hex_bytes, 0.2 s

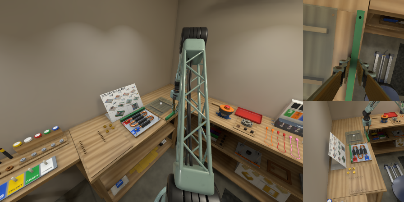R 260 708 926, 0 100 1, 72 1 -69, 21. Base. Camera 759, 0 53 85, 100 0 0

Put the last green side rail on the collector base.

8017FF7C7800800800FFF800800800
